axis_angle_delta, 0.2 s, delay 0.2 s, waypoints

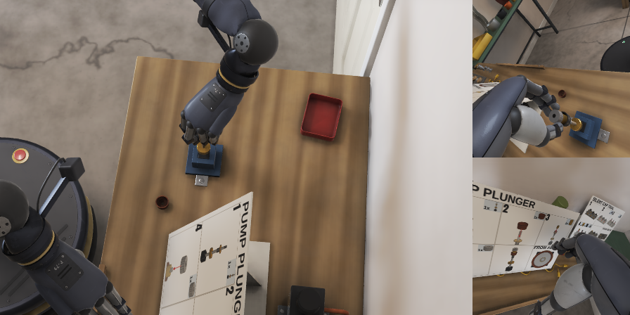R 623 -8 311, 0 0 -100, 100 0 0, 96, tips 15 -12 123, 21 106 124, 4 106 125, -13 107 122, -28 104 102. L 515 343 150, 0 0 -100, 14 99 0, 16, tips 15 -31 124, 24 -63 126, 7 -61 125, -10 -40 66, -21 -39 59. Base. Camera 927 -73 1360, -25 31 -92, 77 64 1

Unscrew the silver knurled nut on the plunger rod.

right position: -0.1 0.0 0.0; rotation: 0.92 0.40 0.02 0.1
left position: 0.0 0.0 0.0; rotation: 0.03 0.00 1.00 23.5; gripper: 0.0; thumb: 0.1 -1.3 -0.4; index: -0.1 0.7 -0.2; middle: -0.1 0.5 -0.3; ring: 0.0 0.0 -0.2; little: 0.1 0.0 -0.3
base: 0.0 0.0 -0.1
